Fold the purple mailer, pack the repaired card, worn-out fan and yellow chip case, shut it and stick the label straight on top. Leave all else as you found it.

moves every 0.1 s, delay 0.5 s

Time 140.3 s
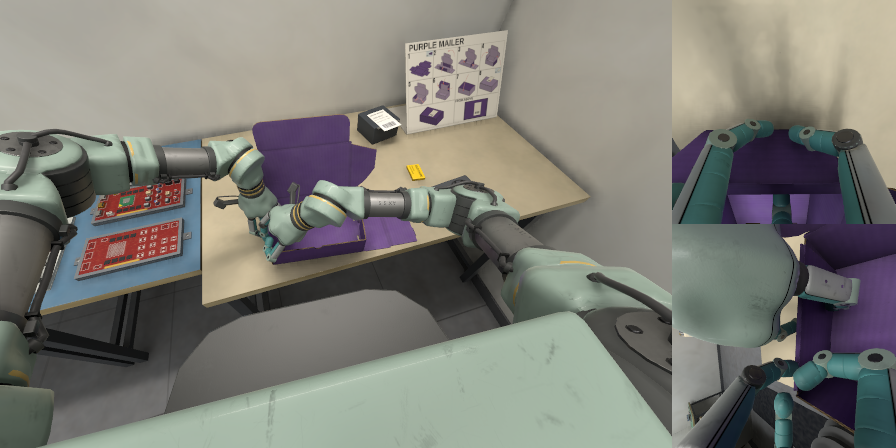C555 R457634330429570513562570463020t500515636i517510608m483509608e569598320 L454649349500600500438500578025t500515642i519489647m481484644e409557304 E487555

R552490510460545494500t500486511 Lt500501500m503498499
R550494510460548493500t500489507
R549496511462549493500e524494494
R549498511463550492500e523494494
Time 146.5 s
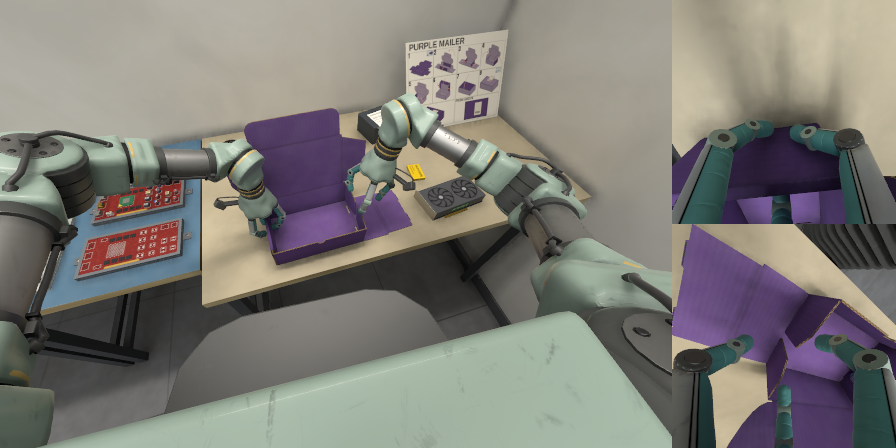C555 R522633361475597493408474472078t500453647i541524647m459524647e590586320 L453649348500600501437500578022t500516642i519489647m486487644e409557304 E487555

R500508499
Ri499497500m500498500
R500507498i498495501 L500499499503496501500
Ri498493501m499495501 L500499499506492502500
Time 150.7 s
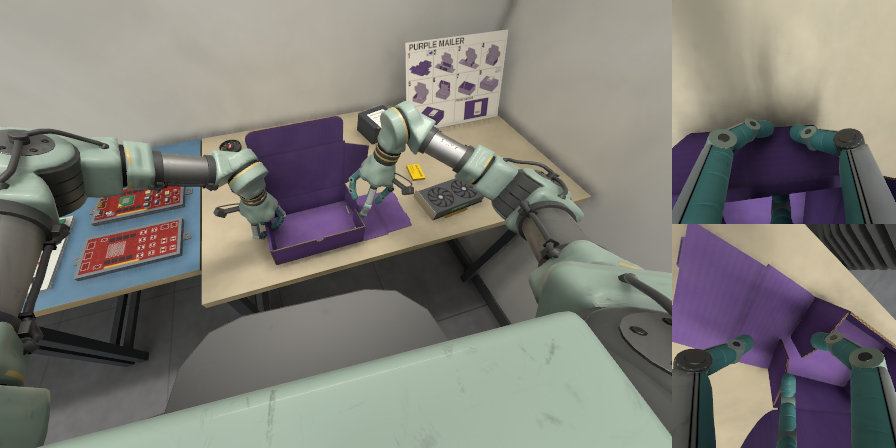C555 R522638361476597493408475471062t500453647i538519647m480519645e590588319 L453649348496599512427489568022t500516642i519489647m487486644e408555303 E487555

hold
hold
Lt500498499m507504496
hold
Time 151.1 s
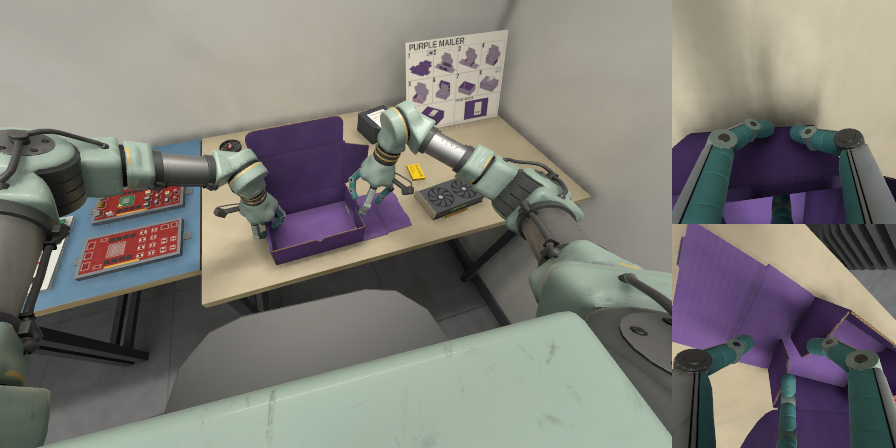C555 R522638361476597493408475471059t500453647i533519646m480519645e590588319 L453649348496599511427489568021t500516642i518489647m485488646e408555303 E487555

Li499499500
Lm506504496
hold
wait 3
L500498498
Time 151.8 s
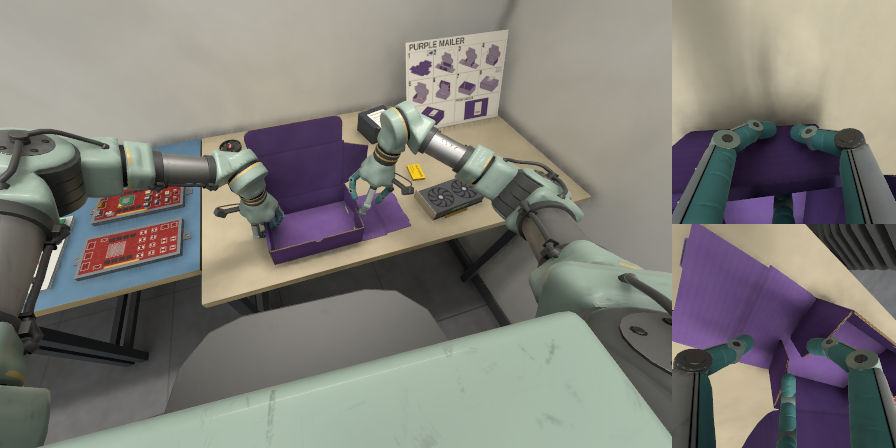C555 R523638361476597493408475471059t500453647i533519646m480519645e590588319 L453649348496599511427489568017t500517642i517490647m489492644e408555303 E487555

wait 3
Lm515510490
Li500501500
hold
hold
Lt500497499i499499500m513508491
Li498498500
Li498497500
hold
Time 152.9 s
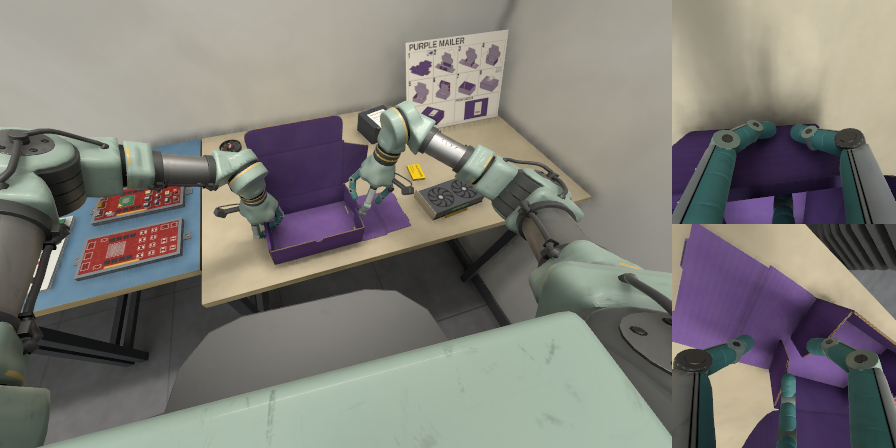C555 R523638361476597493408475471059t500453647i533519646m480519645e590588319 L453649348496599512427489568016t500517642i517491647m490493644e408555303 E487555

hold
L500502498
L500505498
L500508498
L500509498i499500500
L500509498
hold
Li498499499m512507493
Li498498499
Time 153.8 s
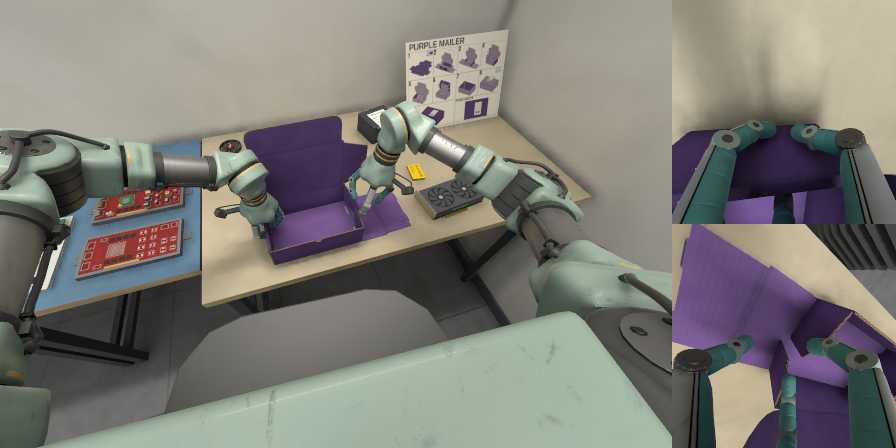C555 R522638361476597493408475471059t500453647i533519646m480519645e590588319 L453650348496599512427489568016t500517642i517491647m491494644e408556303 E487555

Li497497499
hold
R497490496502494502500
R493474491505484505500
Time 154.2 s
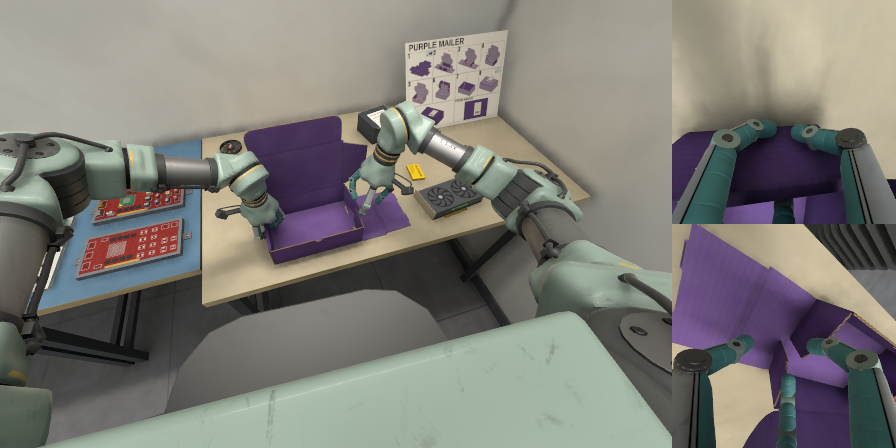C555 R522638361476597493408475471059t500453647i533519646m479518645e589588320 L453651349496599512427489567015t500518642i517491647m491494642e408557304 E487555

R487464485509470509500
R482467479514458512500
R478476475518450514500
R476482472521447515500
R475485473523446515500e507505494
R473487474525446515500
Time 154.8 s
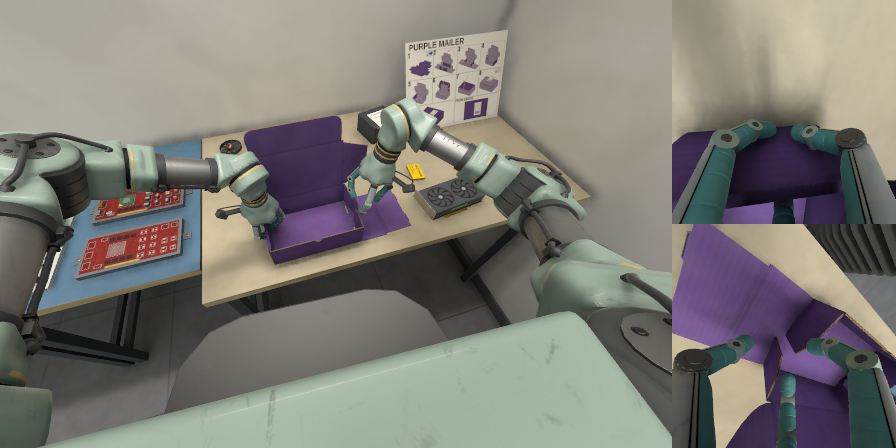C555 R521633360473596493412473461059t500453647i533519646m479518645e590587320 L453651349496599512427489567015t500518642i517491646m491494642e408557304 E487555

R471490477527447515500
R469493479529448515500
R467495480531450515500
R466496481532451515500
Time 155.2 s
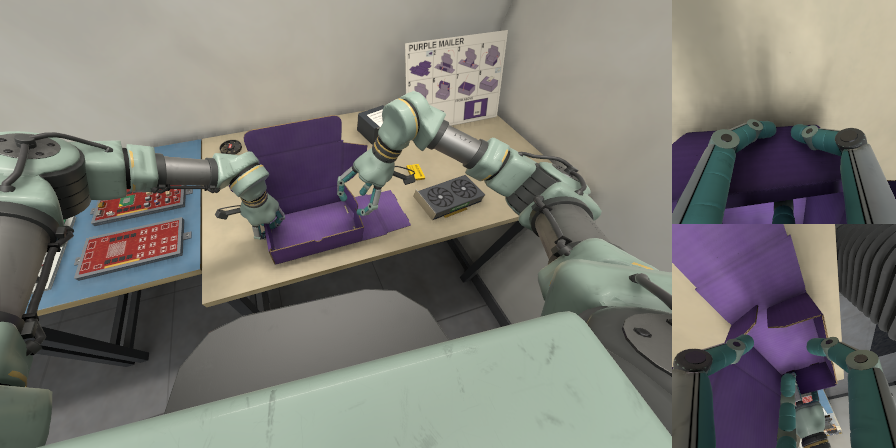C555 R514625352462592495451475416059t500453647i533519646m479518645e594584319 L453651349496599512427489567015t500518642i517491646m491494642e408557304 E487555

R465496482534452514500
R465496482536453514500
R465497482538454514500
R465497482540455514500
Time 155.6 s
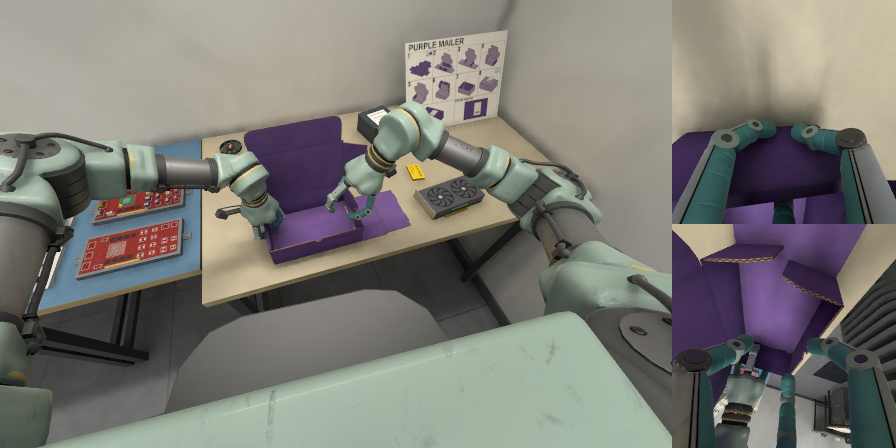C555 R504622345450586496512502401059t500453647i533519646m479518645e595586318 L453651349496599512427489567016t500518642i517491646m491494642e408557304 E487555

R471497485534464511500
R481497490521478507500
R492498496509490503500
R498499499
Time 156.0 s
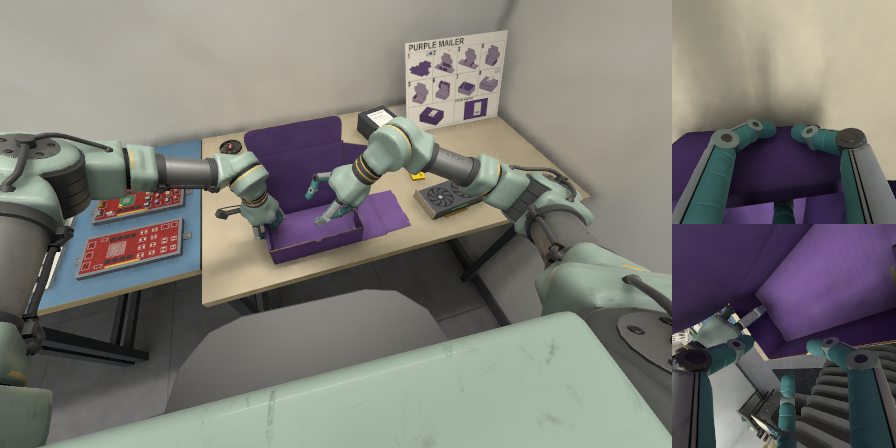C555 R492621339438578498557543430059t500453647i533519646m479518645e593588317 L453651349496599512427489567015t500518642i517491646m491494642e408557304 E487555

hold
hold
hold
hold
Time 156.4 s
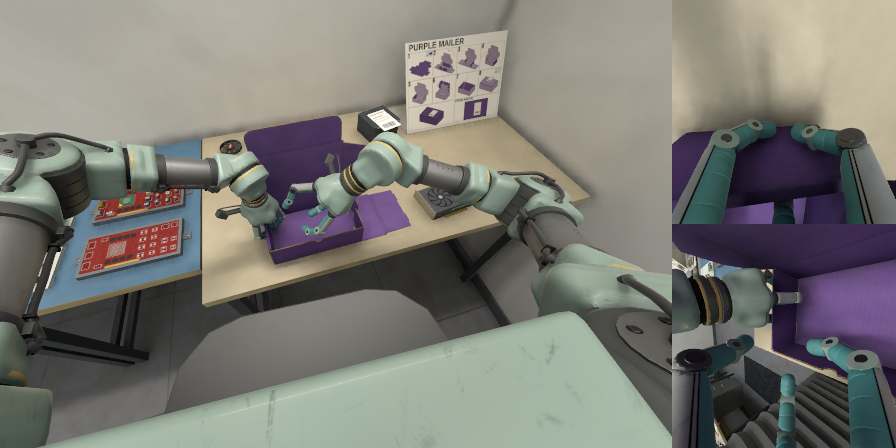C555 R483620335430571499569567474059t500453647i533519646m479518645e591590318 L453651349496599512427489567016t500518642i517491646m491494642e408557304 E487555

hold
R500500500
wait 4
Rt500508503i496499502m501498502
Rt500532504i491497506m503495506
Rt500553498i487496509m503493509
Rt500566484i482493506m506491507
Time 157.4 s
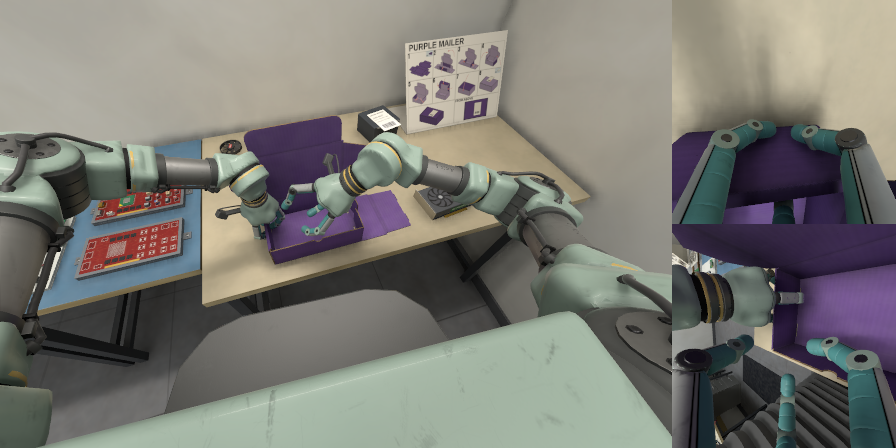C555 R483620335430571498569568476059t500453647i533519646m479518645e591590318 L453651349496599512427489567016t500518642i517491646m491494642e408557304 E487555

Rt500551480i487496503
Ri492498500m505495501
Rt500507496i495498500m503498500
Rt500497502i496497497m503498496
Rt500489507i495494485m505497484
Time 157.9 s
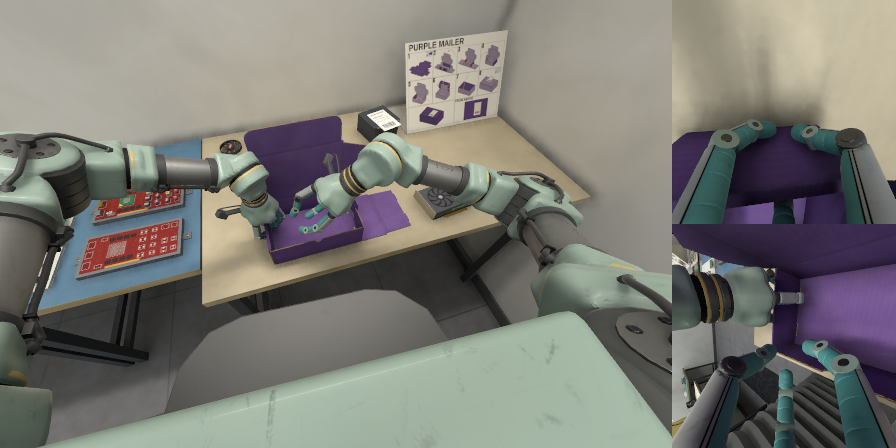C555 R483620335430571498569568476027t500492650i526517654m479514653e591590318 L453651349496599512427489567016t500518642i517491646m491494642e408557304 E487555

Rt500481510i499495467m501500466
Rt500476510i504498459m496503462
Rt500482508i508503470m492505469
Rt500486507m497504482
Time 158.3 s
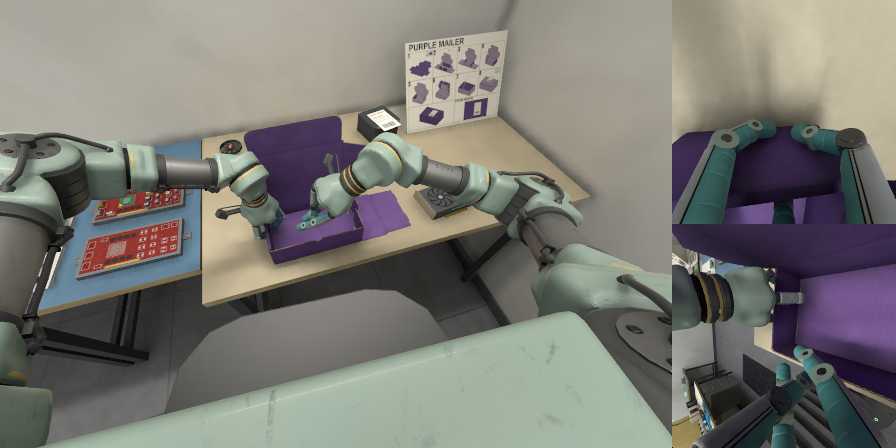C555 R483620335430571498569568476029t500529634i515514656m484508655e591590318 L453651349496599512427489567016t500518642i517491646m491494642e408557304 E487555

Rt500491504i503503492m497503496
Rm498501497
R496500498t500496501i502501497m499501498
R476506492
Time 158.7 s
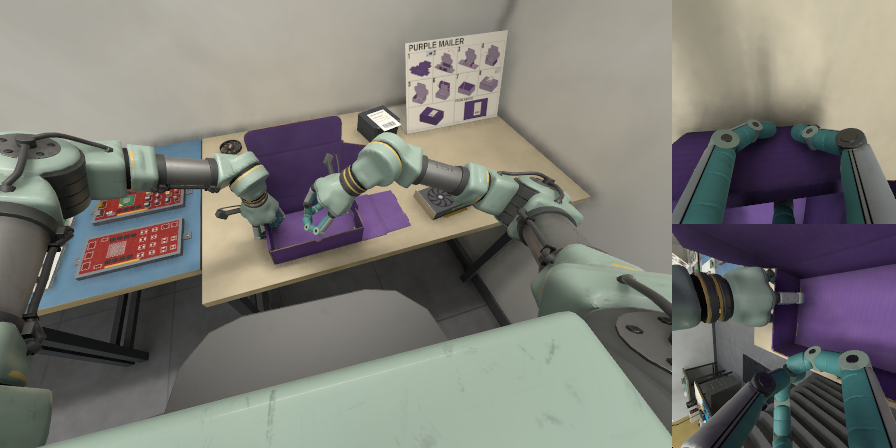C555 R483620335430571498569568476015t500515640i514505623m486506622e591590318 L453651349496599512427489567016t500518642i517491646m491494642e408557304 E487555

R454513486
R440525481
R440532482
R459527486
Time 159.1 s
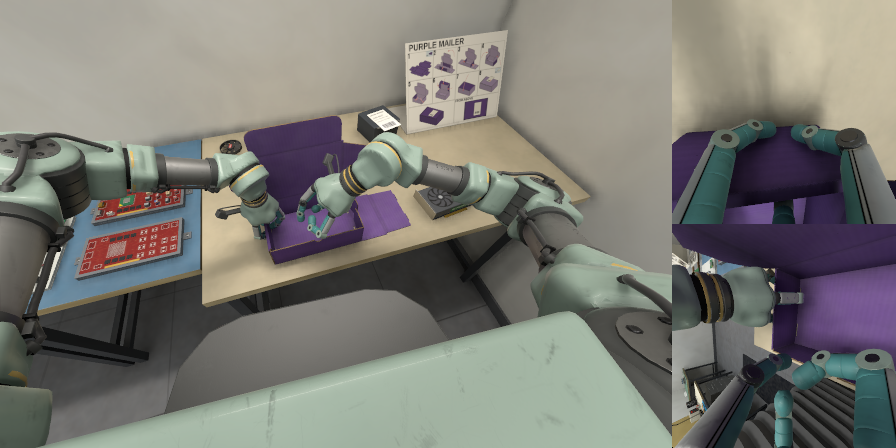C555 R483620335430571498569568476009t500501647i516509609m484509610e591590318 L453651349496599512427489567016t500518642i517491646m491494642e408557304 E487555

R479515492
hold
hold
hold
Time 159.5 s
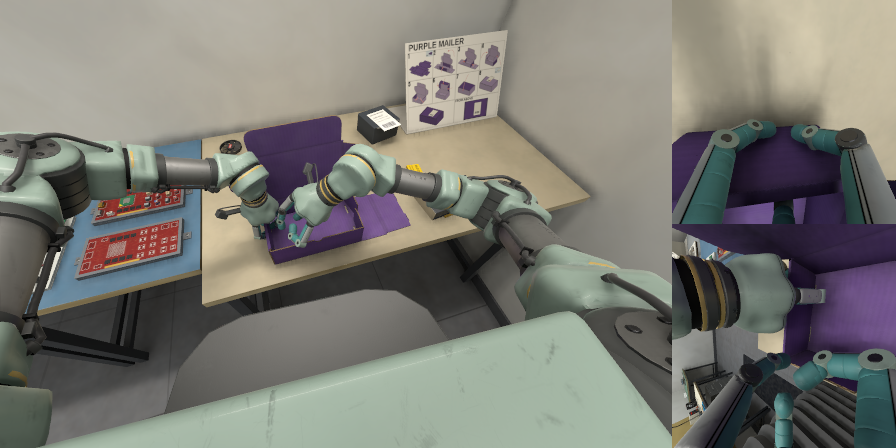C555 R469626331430571498570568476010t500500647i517510608m483510608e580594320 L453651349496599512427489567016t500518642i517491646m491494642e408557304 E487555

hold
R500503499500500501500
R501506499
R502510499
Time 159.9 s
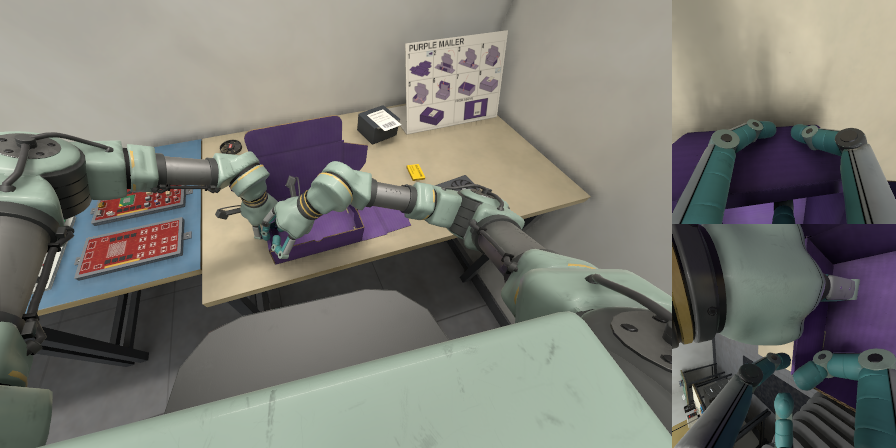C555 R461631328430571498570568476010t500500647i517510608m483510608e571600319 L454651349496599512427489567016t500518642i517491646m491494642e408557304 E487555

R503511500
R504512501
R505512501
R505511501
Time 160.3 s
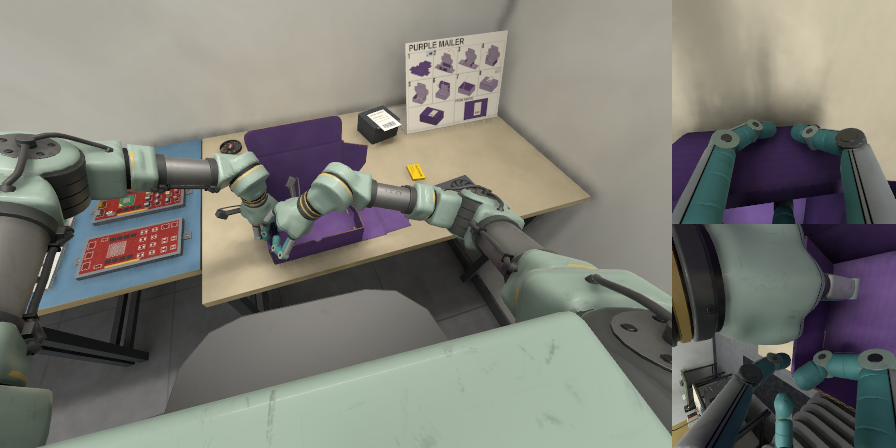C555 R461632328430571498569568476010t500500647i517510608m483510608e571600319 L454651349496599512427489567016t500518642i517491646m491494642e408557304 E487555

hold
Rt500506497
hold
Rt500508496
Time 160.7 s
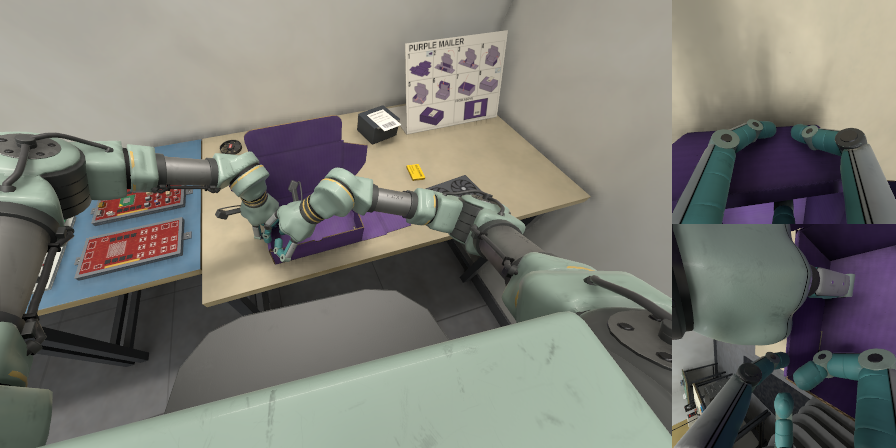C555 R462634328429570498568569476011t500498648i517510608m483510608e572602318 L454651349496599512427489567016t500518642i517491646m491494642e408557304 E487555

hold
R503510502t500509496
R505513503t500510495
R506514503
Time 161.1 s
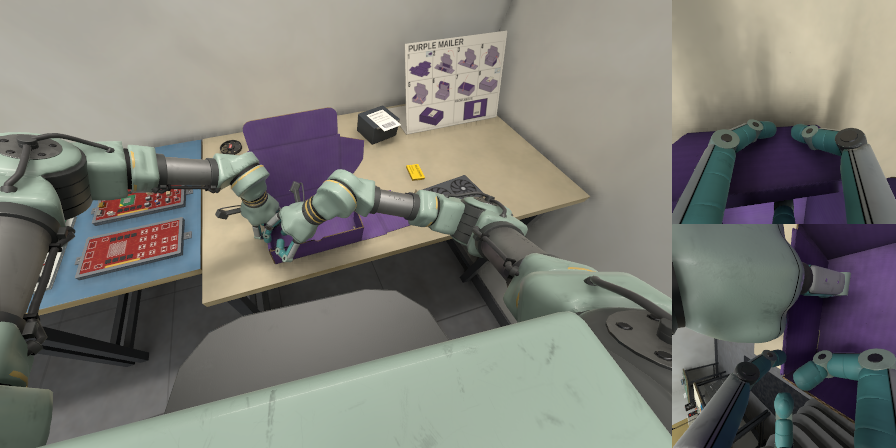C555 R462635329428569498568570477013t500494649i517510608m483510608e573602318 L453651350496599512427488568016t500518642i517491646m491494642e408557305 E487555

R505514503t500511495
hold
Rt500514494
Rt500515493
Rt500516492
Rt500518491
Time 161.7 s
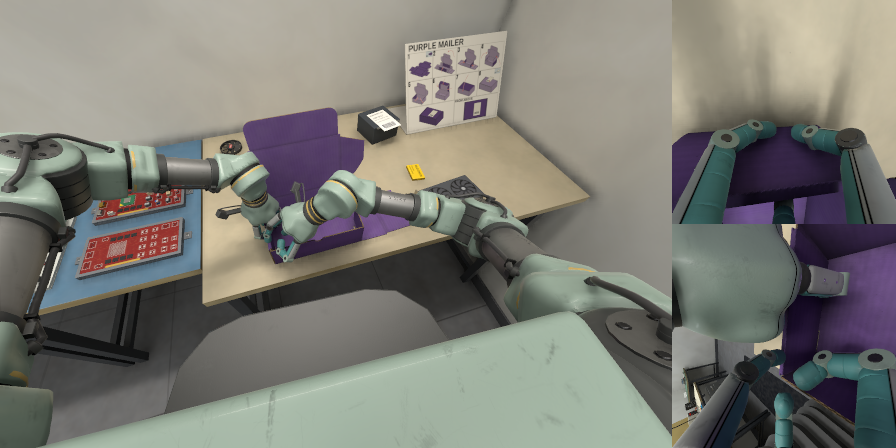C555 R463635329428569498568570477014t500493649i517510608m483510608e574603317 L454651350496599512427488568016t500518642i517491646m491494642e408557305 E487555

Rt500519491
R504514503t500520490
R505517503t500521489
R506519503t500522488
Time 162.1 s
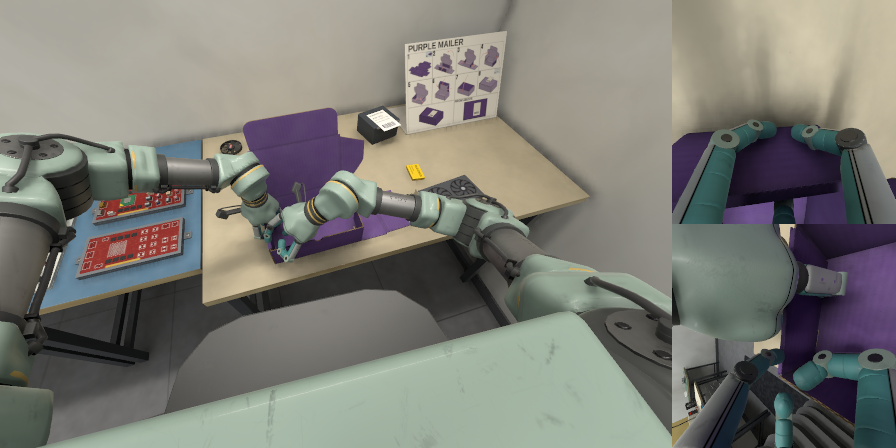C555 R463636329427569498567570477015t500492650i517510608m483510608e574603317 L453651350496599512427488568016t500518642i517491646m491495643e408557305 E487555

R506520503t500523487
R507521504t500524486
R507522504
Rt500525485
Rt500526484
